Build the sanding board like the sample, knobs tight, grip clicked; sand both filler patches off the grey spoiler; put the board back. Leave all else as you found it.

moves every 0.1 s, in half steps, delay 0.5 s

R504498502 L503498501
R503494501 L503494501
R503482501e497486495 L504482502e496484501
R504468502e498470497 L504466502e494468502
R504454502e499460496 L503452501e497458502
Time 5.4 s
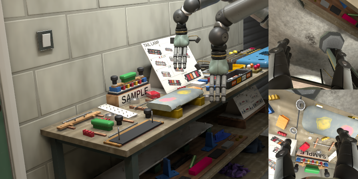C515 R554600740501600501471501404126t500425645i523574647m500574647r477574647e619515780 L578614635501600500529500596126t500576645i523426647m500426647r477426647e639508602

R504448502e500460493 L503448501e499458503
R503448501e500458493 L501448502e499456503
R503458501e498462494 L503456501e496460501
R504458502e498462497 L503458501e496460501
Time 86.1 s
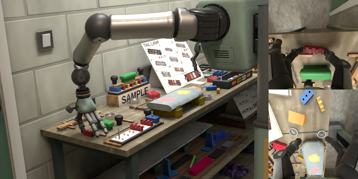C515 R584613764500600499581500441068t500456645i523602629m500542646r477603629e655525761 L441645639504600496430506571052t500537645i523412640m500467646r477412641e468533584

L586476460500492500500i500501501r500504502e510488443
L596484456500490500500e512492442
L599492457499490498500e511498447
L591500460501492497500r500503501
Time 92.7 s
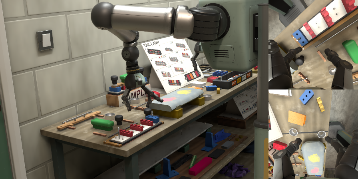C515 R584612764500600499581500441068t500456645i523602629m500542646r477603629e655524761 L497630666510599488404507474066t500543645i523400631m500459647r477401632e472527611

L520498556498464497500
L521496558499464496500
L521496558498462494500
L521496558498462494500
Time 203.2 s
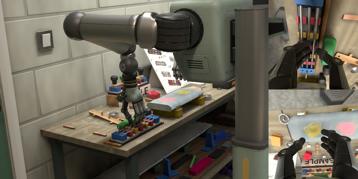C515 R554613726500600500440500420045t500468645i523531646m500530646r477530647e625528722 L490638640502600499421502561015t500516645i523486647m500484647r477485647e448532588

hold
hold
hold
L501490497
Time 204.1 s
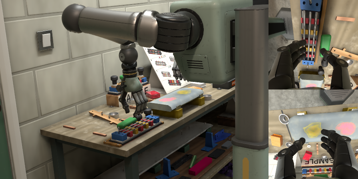C515 R553612726500600500440500420045t500468645i523531646m500530646r477530647e625528722 L490628640501600499421501561040t500530645i523472647m500472647r477472647e448525586

hold
hold
B500494500
B500483500
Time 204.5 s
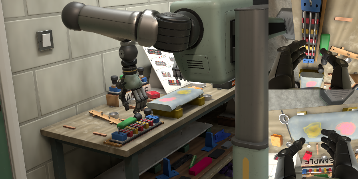C515 R554612726500600500440500420045t500468645i523531646m500530646r477530647e625528722 L490624640501600499421501561040t500530645i523472647m500472647r477472647e448523586

B500470500
B500459500
B500450500
B500445500
B500444500
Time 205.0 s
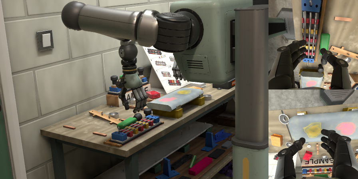C515 R554612726500600500440500420045t500468645i523531646m500530646r477530647e627528725 L490624641501600500421501561040t500530645i523472647m500472647r477472647e450523588

B500445500
B499450500
B499455500
B500464500
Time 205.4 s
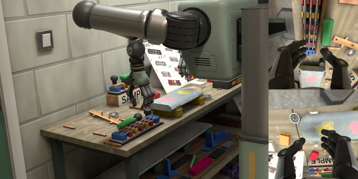C515 R565612742500600500440500420045t500468645i523531646m500530646r477530647e639528741 L502624656501600499421501561040t500530645i523472647m500472647r477472647e462523604

B500475500
B500487499
hold
hold
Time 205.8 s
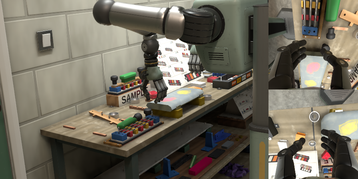C515 R580613760500600500440500420045t500468645i523531646m500530646r477530647e652528758 L516624675501600499421501561040t500530645i523472647m500472647r477472647e476523621

hold
hold
hold
hold
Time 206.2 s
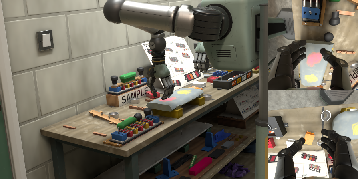C515 R586613768500600500440500420045t500468645i523531646m500530646r477530647e657528764 L522624683501600499421501561040t500530645i523472647m500472647r477472647e480523627

hold
hold
hold
R501498497 L490500499500508500500
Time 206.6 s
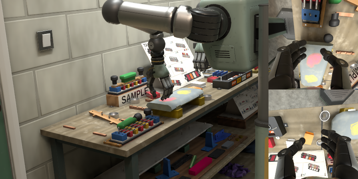C515 R585612767500600500440500420045t500468645i523531646m500530646r477530647e657528764 L521624682501600500421501561040t500530645i523472647m500472647r477472647e480523627

L479502501500516500500
L466502503500526500500
L456504505501534502500
L451506506503536501500
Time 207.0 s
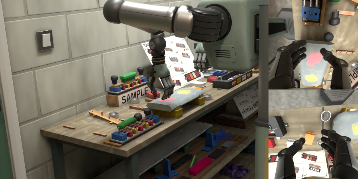C515 R585613768500600500440500420045t500468645i523531646m500530646r477530647e657528764 L521624682501600499421501561040t500530645i523472647m500472647r477472647e480523627

L450506504502538499500
L448504505500538500500
L449504507501538502500
L449506507501538502500
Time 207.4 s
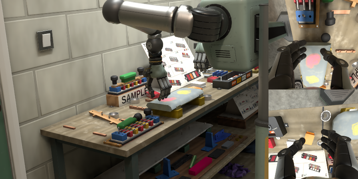C515 R585613768500600500440500420045t500468645i523531646m500530646r477530647e657528764 L517625683501600499429502570040t500530645i523472647m500472647r477472647e479523626

L450506504501538502500
L450506504501538502500
L450506504500538500500e503488501
L451504506500538500500
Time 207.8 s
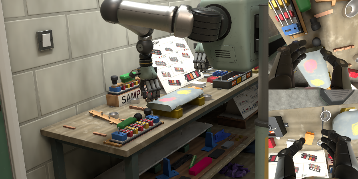C515 R585613767500600500440500420045t500468645i523531646m500530646r477530647e657528764 L506626685501600499451501587040t500530645i523472647m500472647r477472647e478522623

L449504507503538501500
L449506507503538501500
L448506505501538502500
L450504504501538502500
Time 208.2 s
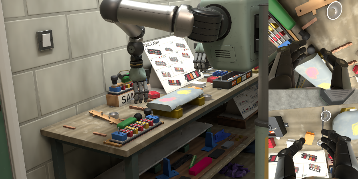C515 R585613768500600500440500420045t500468645i523531646m500530646r477530647e657528764 L495628686500600499478501597040t500530645i523472647m500472647r477472647e478521622

L450504504500540500500
L448506505500540500500
L449506507501538502500e500520512
L448506505501538502500e497526507
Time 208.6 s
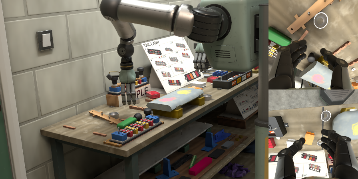C515 R585613768500600500440500420045t500468645i523531646m500530646r477530647e657528764 L484629688500600500506500600040t500530645i523472647m500472647r477472647e478520622

L449506502501538502500e499526510
L451506506501538502500e503526515
L451504506500538500500e504528517
L453504505500536500500
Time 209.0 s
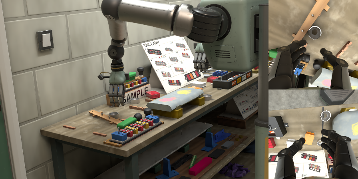C515 R585613768500600500440500420045t500468645i523531646m500530646r477530647e657528764 L473631690500600499534501594040t500530645i523472647m500472647r477472647e479519625

L457504504501532502500
L468504502501524502500
L478502500500516500500
L490500499502510499500
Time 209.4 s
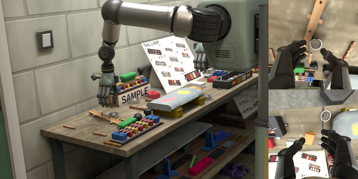C515 R585613767500600500440500420045t500468645i523531646m500530646r477530647e657528764 L462632692500600500560500580040t500530645i523472647m500472647r477472647e479525626

hold
L499498496501500502500
hold
hold
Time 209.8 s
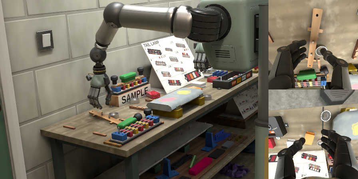C515 R585613768500600500440500420045t500468645i523531646m500530646r477530647e657528764 L452634693500600500576500565040t500530645i523472647m500472647r477472647e480527630

hold
hold
L502498496
hold
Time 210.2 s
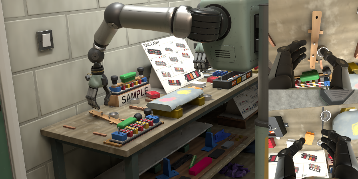C515 R585613768500600500440500420045t500468645i523531646m500530646r477530647e657528764 L451634693500600500579500561040t500530645i523472647m500472647r477472647e481528630

L502498496
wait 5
L502520499503500498500
L503542501507500496500
L502552499507500496500
L501548497t500498500i500502500m500502500r500502500
L502538496t500495500i500506500m500506500r500505500
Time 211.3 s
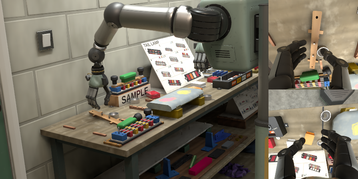C515 R585613768500600500440500420045t500468645i523531646m500530646r477530647e657528764 L451634693500600500579500561040t500530645i523472647m500472647r477472647e480527630

L502528496t500492500i500509500m500509500r500508500
L501514497t500489500i500510500m500511500r500510500
Lt500495500i500506500m500506500r500505500
Lt500501500i500501500m500502500r500505500
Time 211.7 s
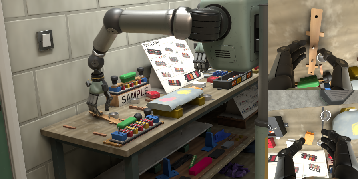C515 R585613768500600500440500420045t500468645i523531646m500530646r477530647e657528764 L452643694503600504579496561040t500530645i523472647m500472647r477472647e480533630

Lt500496499i500503499m500503499r500501500
Lt500489496i500506498m500506498r500504498
Lt500482494i500508497m500508497r500506498
Lt500482493i500509497m500509497r500507497
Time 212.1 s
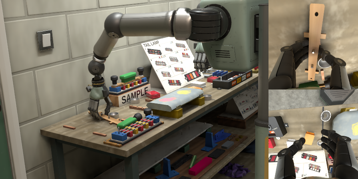C515 R585613768500600500440500420045t500468645i523531646m500530646r477530647e657528764 L452648694502600504579496561025t500523645i523480647m500480647r477480647e480537631

Lr500508498
L501496497
L498484494t500484494
L496470493
L495458492
L495456492
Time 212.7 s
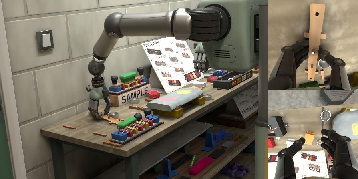C515 R585613768500600500440500420045t500468645i523531646m500530646r477530647e657528764 L452648694502600504579496561023t500522645i523481647m500481647r477481646e480537631

L497470492
hold
hold
hold
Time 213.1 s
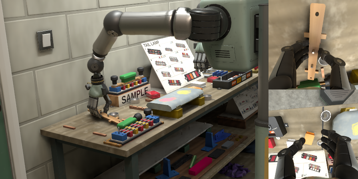C515 R585613768500600500440500420045t500468645i523531646m500530646r477530647e657528764 L451644693502600504579496561023t500522645i523481647m500481647r477481647e480535630

L501482494500498500500
L505464490500494500500
L508456480500484500500
L514464467500476500500
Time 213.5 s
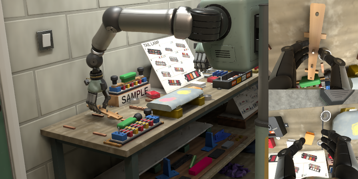C515 R585613768500600500440500420045t500468645i523531646m500530646r477530647e657528764 L450639692502600504579496561023t500522645i523481647m500481647r477481647e479531628

L516474459498470501500
L520484454497466499500
L521488452497464499500
L521490452497462499500
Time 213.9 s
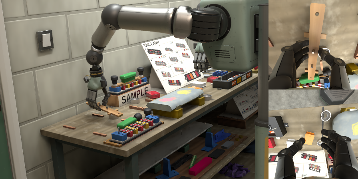C515 R585613768500600500440500420045t500468645i523531646m500530646r477530647e657528764 L451634691502600504575496566023t500522645i523481647m500481647r477481647e478527624

L520492451496462501500
L520494451497462499500
L520494451497462499500
L520494454497464499500
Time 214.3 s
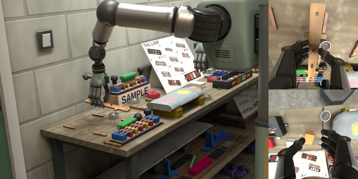C515 R585613767500600500440500420045t500468645i523531646m500530646r477530647e657528764 L454630683501600503560497580023t500522645i523481647m500481647r477481647e475524616

L521494452496464498500
L521492452496462498500
L520492451496462498500
L519494452497464499500
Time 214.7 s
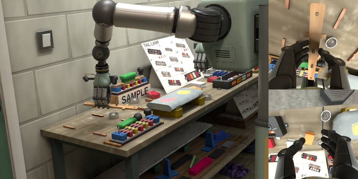C515 R585613768500600500440500420045t500468645i523531646m500530646r477530647e657528764 L459628672499600501531499595023t500522645i523481647m500481647r477481647e472524604

L520494454497464499500
L520492454498464497500
L521492452498464497500
L520494451496462498500
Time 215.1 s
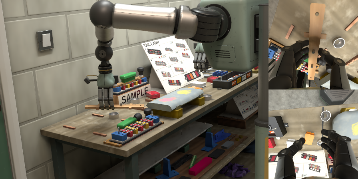C515 R585613768500600500440500420045t500468645i523531646m500530646r477530647e657528764 L462627663500600498507502600023t500522645i523481647m500481647r477481647e471524597

L519494452496462498500e502498463
L520494454498462497500e505488463
L521494455498464497500e506484465
L520494454498464497500e506492462
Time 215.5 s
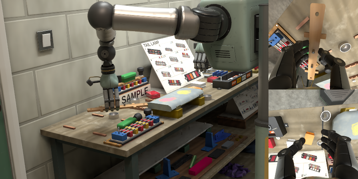C515 R585613767500600500440500420045t500468645i523531646m500530646r477530647e657528764 L466626653502600497480503598023t500522645i523481647m500481647r477481647e470525588

L519494456498468497500
L515494461498472497500
L514496467499474498500r500509497
L513498472499478498500
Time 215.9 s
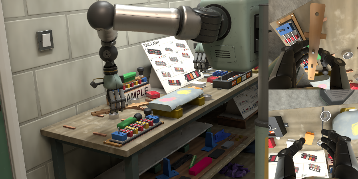C515 R585613767500600500440500420045t500468645i523531646m500530646r477530647e657528764 L471625642504600496450506587023t500522645i523481647m500481647r477481647e471523577

L512502475499480498500
L511506476499482498500
L508510480499486498500
L506516484499488498500
